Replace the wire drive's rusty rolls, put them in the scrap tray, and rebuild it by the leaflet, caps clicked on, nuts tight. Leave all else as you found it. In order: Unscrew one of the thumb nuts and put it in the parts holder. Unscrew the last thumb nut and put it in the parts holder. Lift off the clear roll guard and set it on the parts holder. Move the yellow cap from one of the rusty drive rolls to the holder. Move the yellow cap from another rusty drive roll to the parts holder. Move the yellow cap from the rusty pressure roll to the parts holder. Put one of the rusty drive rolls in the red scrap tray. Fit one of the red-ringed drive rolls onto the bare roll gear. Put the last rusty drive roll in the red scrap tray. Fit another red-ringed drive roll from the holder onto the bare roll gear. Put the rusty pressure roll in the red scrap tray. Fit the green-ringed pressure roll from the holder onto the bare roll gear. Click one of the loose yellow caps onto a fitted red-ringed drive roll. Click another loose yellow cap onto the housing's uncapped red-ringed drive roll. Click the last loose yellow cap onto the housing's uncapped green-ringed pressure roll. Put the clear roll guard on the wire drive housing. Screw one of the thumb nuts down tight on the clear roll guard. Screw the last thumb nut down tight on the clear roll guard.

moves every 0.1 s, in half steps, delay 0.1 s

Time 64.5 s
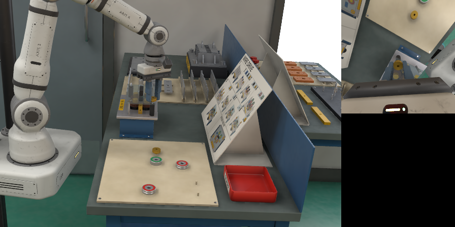C522 R493638617500600500426500433025e415540588

R500500500500382500500
R500496500500410500500
R500494500500440500500
R500494500500470500500
hold
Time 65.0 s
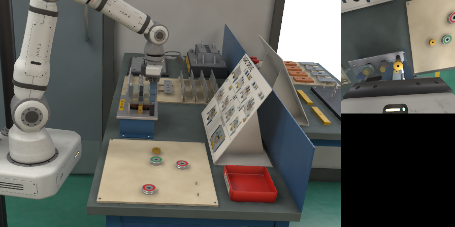C522 R493638617500600500496500400025e415540588

hold
hold
R500488500
R501476499500504500500
R509468495500522500500
R516472488500544500500
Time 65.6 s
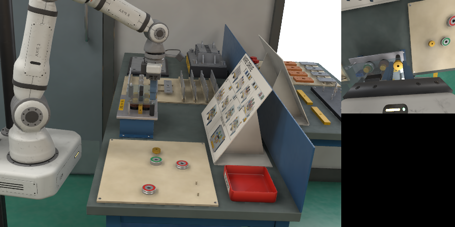C522 R494635617500600500496500400025e414540588

R527490479500572500500
R536510471500594500500
R540522467500608500500
R542524466500612500500
R540524467499614499500
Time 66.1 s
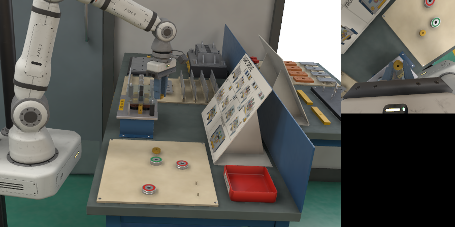C522 R501634611500600500437500423025e418541588

R542526468499614499500
R542524468500614497500
R540524467501614499500
R540524467500614500500
R543524467499614499500
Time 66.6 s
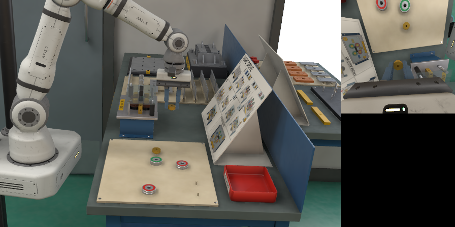C522 R511641603500600500401500512025e428543588

R542526468499614499500
R540530467499614499500
R540546467500612500500
R539562468501604499500
R529576478501580499500
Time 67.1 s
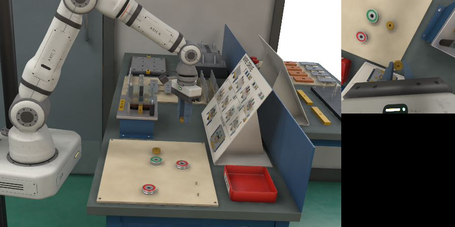C522 R521648595500600500456500590025e440548586

R517578486499552499500
R509568495499528499500
R503550497
R501532499
R500522500500500500500
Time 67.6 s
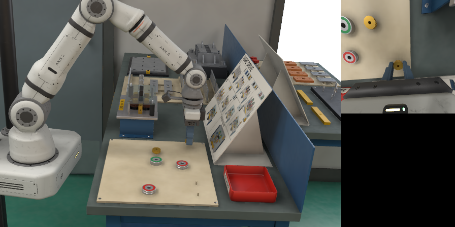C522 R526666591500600500498500600025e451554586

R500512500
hold
hold
R497508500500500500511
hold
hold
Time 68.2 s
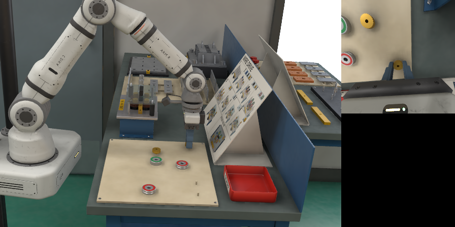C522 R526668591500600500498500600025e452554586

hold
R500498500
hold
R500492500
R500480500
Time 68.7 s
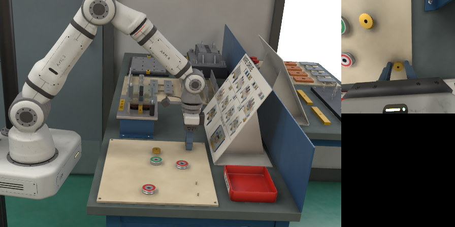C522 R526669591500600500498500600036e452555586

R497456503
R491430508
R481410521
R469402535
R454408550500500500526
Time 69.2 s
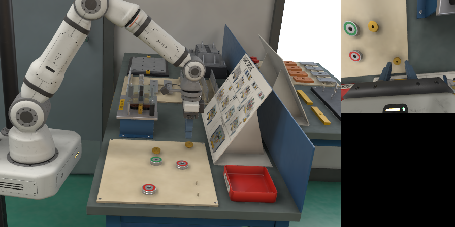C522 R524656593500600500498500600036e445550586

R439422564
R430440575
R425458583
R422470586
R417474587
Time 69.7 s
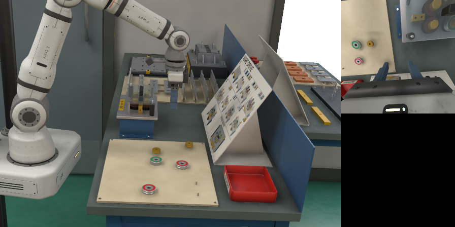C522 R509638609501600500498500600058e426543589

R419476586
R419478586
R426480579
R436482569
R452490551
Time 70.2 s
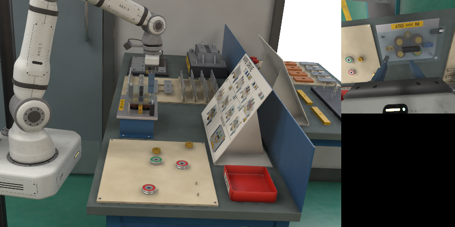C522 R489632631501600500498500600062e413540590

R469500535
R484506518
hold
hold
hold
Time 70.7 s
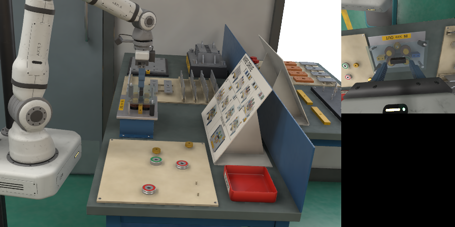C522 R482632639500600500498500600062e411540591

R500510500
R499520501500498500500
R499530501
R499534501
R499530501
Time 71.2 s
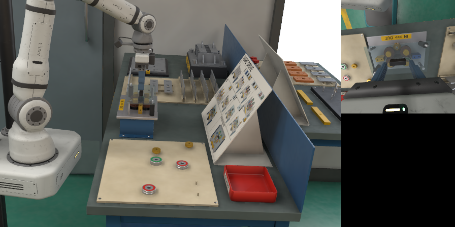C522 R482635639500600500497500600062e412540591

R499520501
R500510500
hold
hold
R500500500500500500460
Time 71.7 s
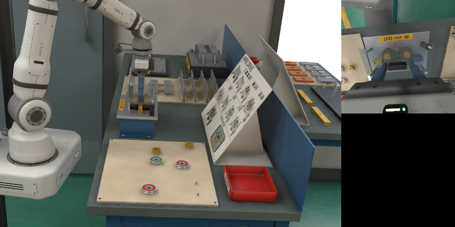C522 R482640639500600500497500600062e413540593

R500500500500500500460
R500500500500500500460
R500500500500500500460
R499500501500500500490
R499500501500500500490
R499500501500500500490
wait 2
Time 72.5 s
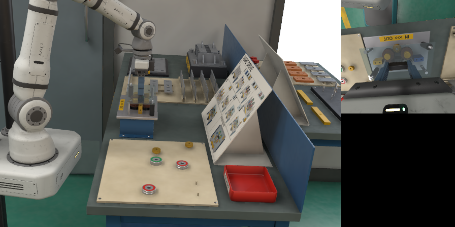C522 R482640639500600500497500600049e413540592

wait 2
R500488503
R500476500
R500460500
R500450494
R499446476
R497450453
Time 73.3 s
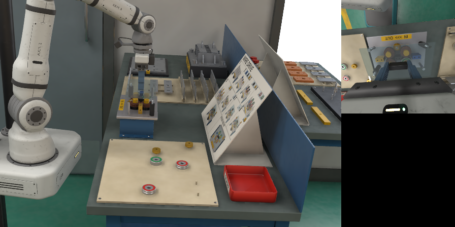C522 R482633639500600500497500600049e411540591

R495470425
R494494404
R494510390
R494514384
R493516382
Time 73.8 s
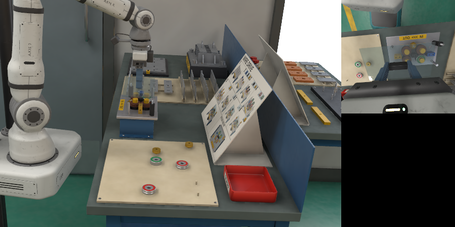C522 R481628620500600501497499600049e401538583

R493518382
R491524384
R493534385
R493548394
R495564402
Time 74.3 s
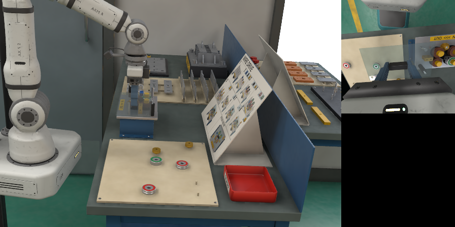C522 R478633590500600501497499600049e394538581

R496582421
R497594436499500501500
R498598458
R498594474
R497576489
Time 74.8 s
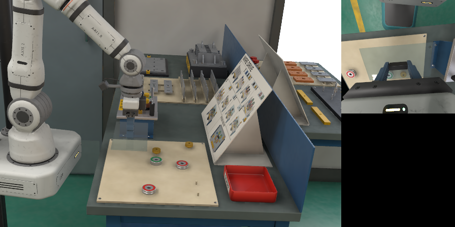C522 R477654572500600500497500600049e405539581

R499556496
R501536499
R500524500
hold
R500502500
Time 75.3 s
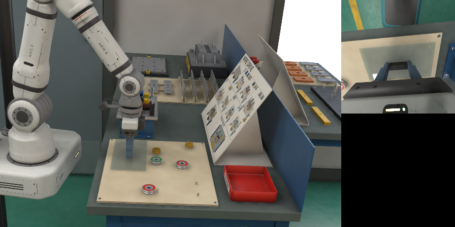C522 R477667570500600500497500600049e416540579

hold
hold
hold
R500502500500500500511
hold
hold
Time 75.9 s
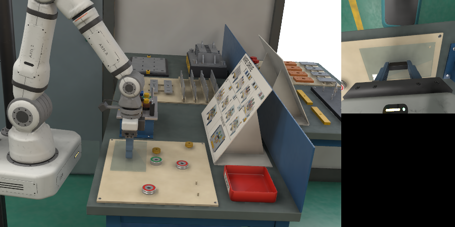C522 R477667570500600500497500600049e416540579

hold
hold
hold
R500492500
R499480501
R500458506
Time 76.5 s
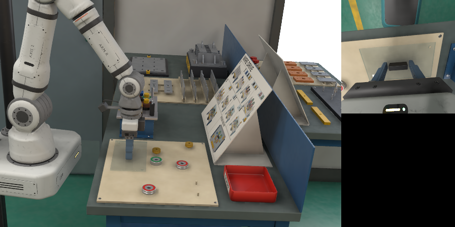C522 R477667570500600500497500600060e416540579

R498432513
R499414528
R499406551
R500418575500500500470
R499436595
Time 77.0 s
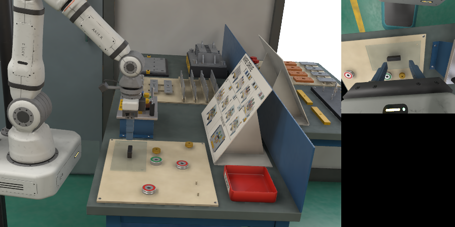C522 R477650576500600500497500600060e402538581

R499458609
R499474617
R499484620
R499488623
R499488623
